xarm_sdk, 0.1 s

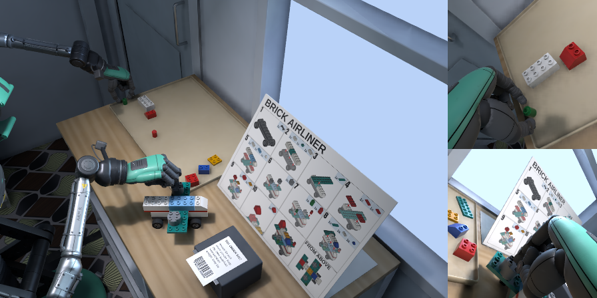R 538 87 924, 58 3 -82, 80 20 57, 0, tips 21 44 80, 17 48 124, 6 44 75, -10 40 66, -22 39 60. L 346 544 862, -1 0 -100, -87 -49 1, 13, tips 15 -26 124, 15 -67 125, 6 -43 74, -10 -40 66, -21 -39 60. Base. Camera 622 -628 1717, 4 72 -69, 100 -6 0
right.set_servo_cartesian([538.2, 86.7, 923.6, 145.1, 4.9, 100.5])
right.set_gripper_position(0)
right.move_thumb(21.3, 43.9, 80.3)
right.move_index(17.2, 47.5, 124.4)
right.move_middle(6.1, 43.6, 74.6)
right.move_ring(-9.8, 40.0, 66.4)
right.move_little(-21.9, 38.6, 59.6)
left.set_servo_cartesian([345.6, 543.9, 862.3, 179.6, 0.1, -60.7])
left.set_gripper_position(119)
left.move_thumb(15.1, -26.5, 124.2)
left.move_index(15.4, -66.6, 125.3)
left.move_middle(5.8, -43.2, 74.2)
left.move_ring(-9.8, -39.8, 66.0)
left.move_little(-20.8, -38.8, 59.5)
base.move(0.0, 0.0, 0.0)

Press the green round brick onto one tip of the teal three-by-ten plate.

right.set_servo_cartesian([538.4, 86.6, 923.6, 145.1, 4.9, 100.4])
right.move_thumb(21.0, 44.5, 79.8)
right.move_index(16.9, 47.4, 124.8)
right.move_middle(6.0, 43.6, 74.6)
right.move_ring(-9.8, 40.0, 66.3)
left.set_servo_cartesian([345.8, 544.0, 851.9, 179.6, 0.1, -60.7])
left.set_gripper_position(80)
left.move_thumb(15.1, -30.5, 123.2)
left.move_index(15.4, -62.6, 124.3)
left.move_middle(5.6, -43.3, 74.4)
left.move_ring(-9.9, -39.5, 65.9)
left.move_little(-20.5, -38.8, 59.7)
